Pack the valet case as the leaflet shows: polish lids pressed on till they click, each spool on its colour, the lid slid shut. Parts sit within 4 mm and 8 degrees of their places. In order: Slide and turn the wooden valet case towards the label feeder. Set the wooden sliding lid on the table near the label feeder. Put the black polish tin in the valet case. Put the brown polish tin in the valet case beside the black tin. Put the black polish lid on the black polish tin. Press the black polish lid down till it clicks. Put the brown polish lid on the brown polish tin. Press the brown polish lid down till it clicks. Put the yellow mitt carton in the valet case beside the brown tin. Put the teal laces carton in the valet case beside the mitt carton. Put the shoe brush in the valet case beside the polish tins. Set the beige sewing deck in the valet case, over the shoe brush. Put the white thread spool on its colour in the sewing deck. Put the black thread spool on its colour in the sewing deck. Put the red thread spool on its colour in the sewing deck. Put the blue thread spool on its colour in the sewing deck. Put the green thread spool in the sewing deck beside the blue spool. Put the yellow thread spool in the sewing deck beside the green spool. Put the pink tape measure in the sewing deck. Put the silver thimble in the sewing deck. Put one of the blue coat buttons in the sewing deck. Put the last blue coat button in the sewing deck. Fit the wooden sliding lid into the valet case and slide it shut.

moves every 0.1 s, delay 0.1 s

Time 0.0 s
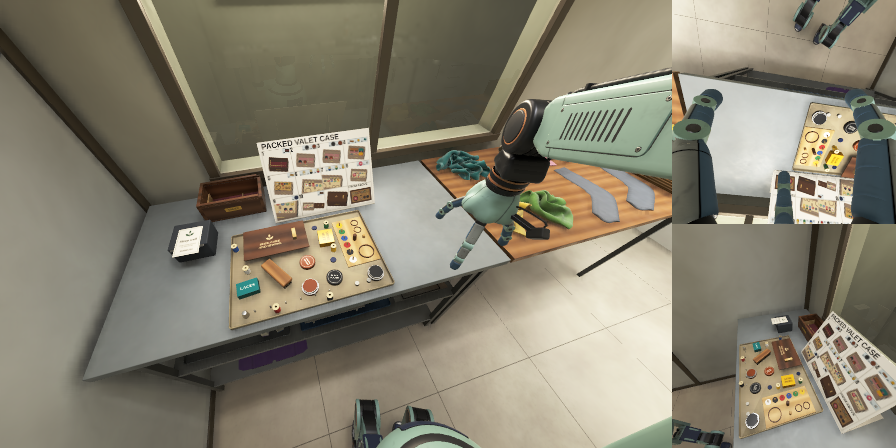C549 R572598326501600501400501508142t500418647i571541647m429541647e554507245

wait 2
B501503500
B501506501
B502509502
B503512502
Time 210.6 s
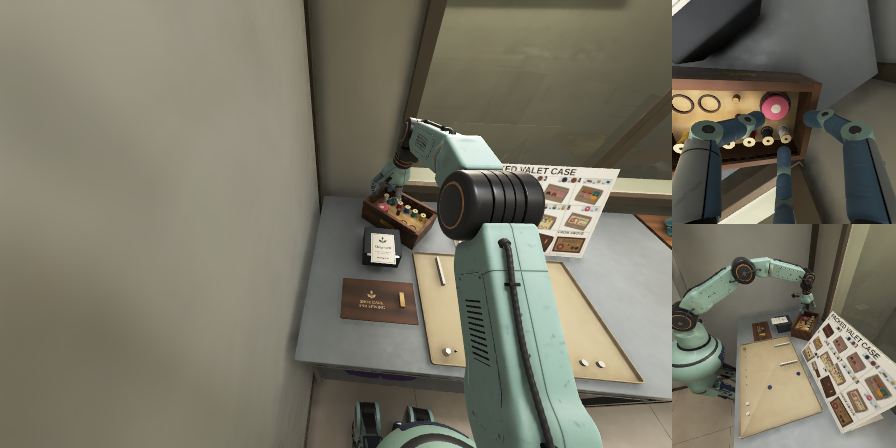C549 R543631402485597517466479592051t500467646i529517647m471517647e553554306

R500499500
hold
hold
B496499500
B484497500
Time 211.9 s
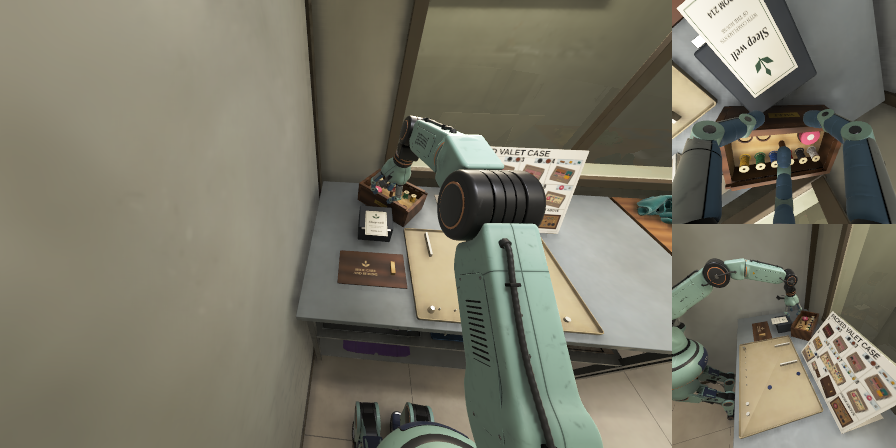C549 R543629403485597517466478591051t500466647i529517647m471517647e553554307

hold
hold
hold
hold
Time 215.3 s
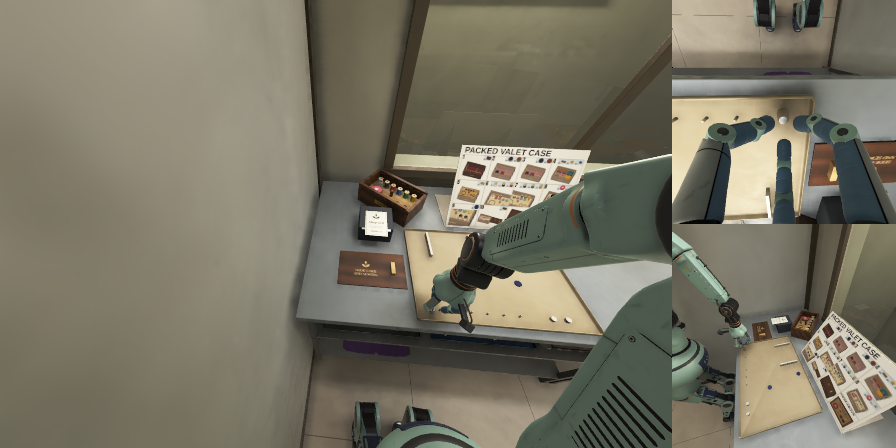C549 R568650308496600502418496557026t500479646i518510646m482510646e559513263

R500518500
R500513500
R500507500
hold
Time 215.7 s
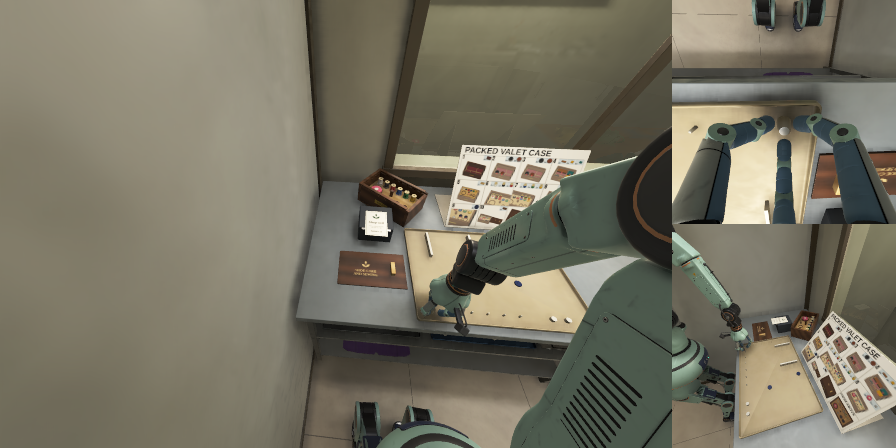C549 R568657308496600502418496557026t500479646i518510646m482510646e561517269

hold
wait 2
Rt500505500i497498500m504498500
hold
Rt500505500i496498500m504498500
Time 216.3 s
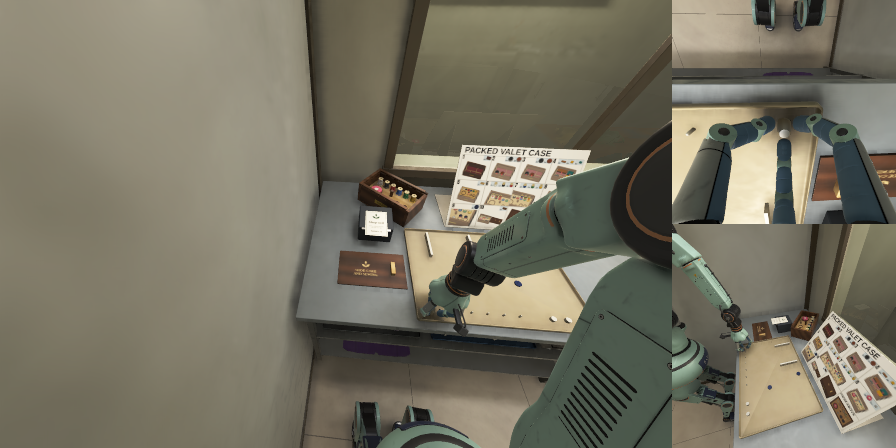C549 R568657308496600502418496557022t500481647i517510646m484510646e561517269

Rt500505500i496498500m504497500
Rt500505500i496498500m504497500
Rt500501500i499499500m502499500
Rt500503498i496498498m504498498
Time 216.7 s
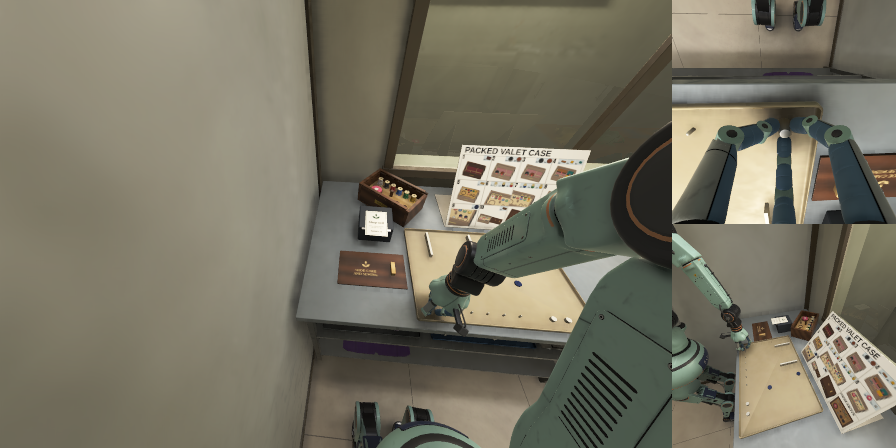C549 R568657308496600502418496557015t500486647i514508647m487508647e561517269

Rt500506496i492495495m508495495
R500495500
R500486500
R500482500
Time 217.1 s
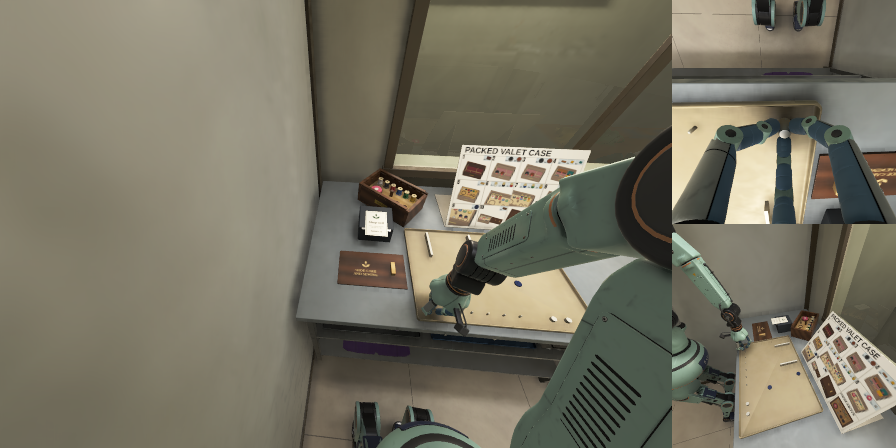C549 R568656308496600502418496557013t500486646i513508646m487507646e560517268

R500485500i494496497
R500491500m508497496
R500496500
hold
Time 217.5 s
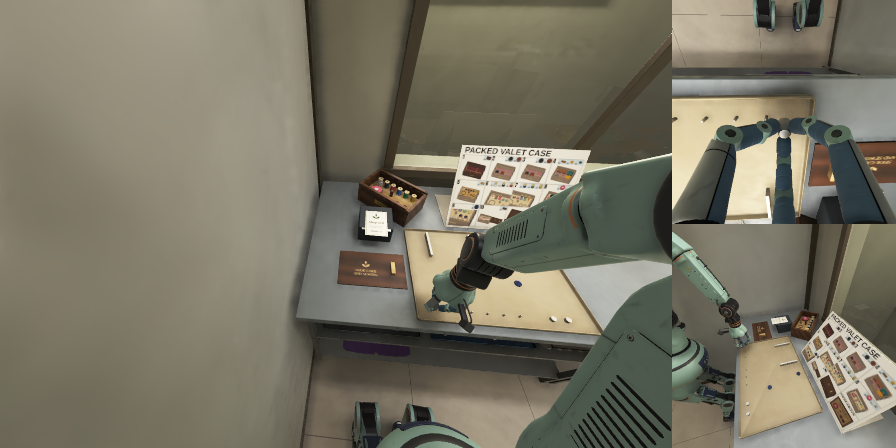C549 R568650308496600502418496557013t500486646i513508646m488507646e559514263

hold
B501500500
B509500500
B523500500
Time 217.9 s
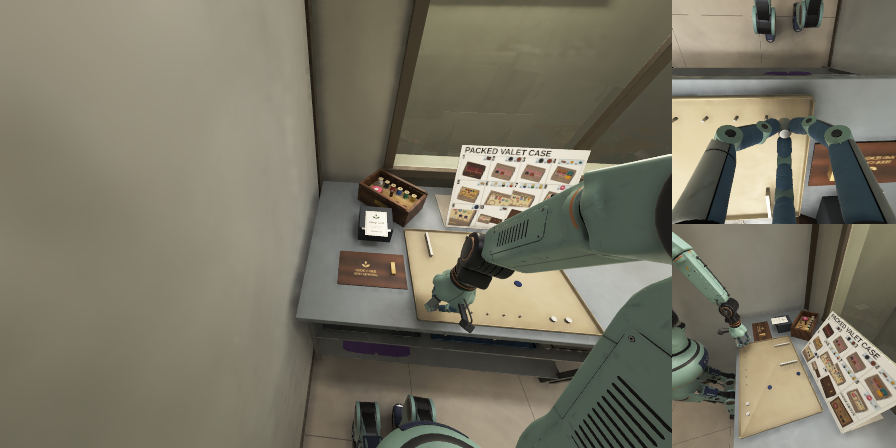C549 R568650308496600502418495557013t500486646i513508646m488508646e559513263

B538499500
B549499501
B553499501
B551499500
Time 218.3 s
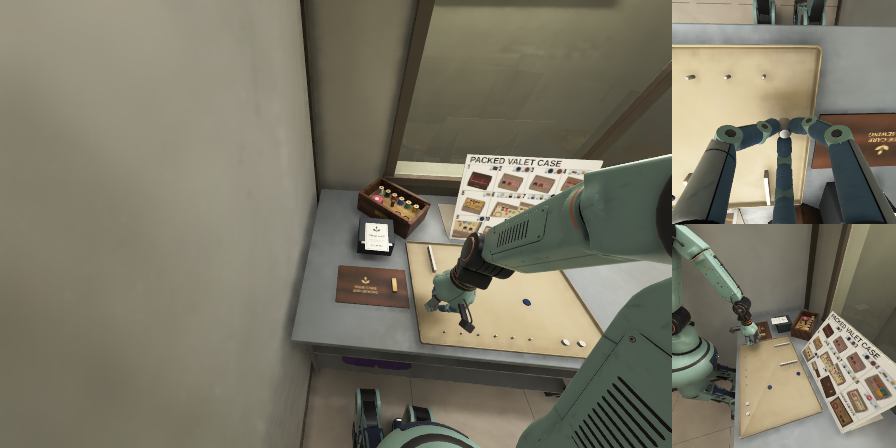C549 R568650308496600502418496557013t500486646i513508646m488508646e559513259

B544499500
B531500501
B515500500
hold
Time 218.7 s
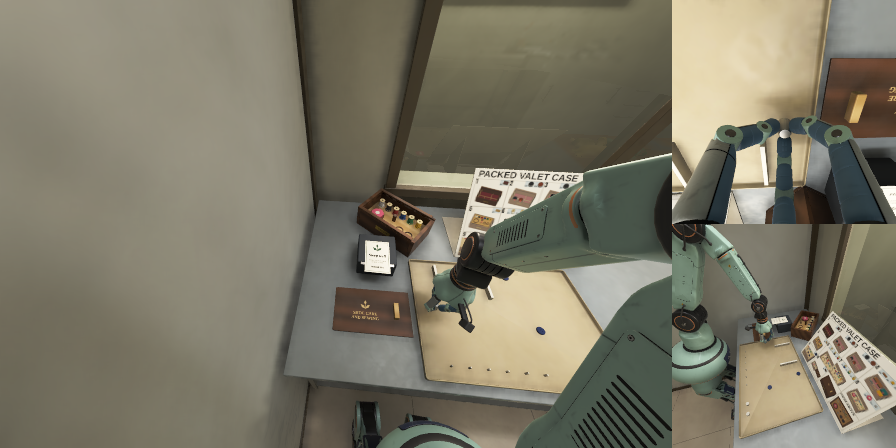C549 R568650308496600502418496557013t500486646i513508646m488508646e559513260

hold
R500499499m507495497
hold
hold
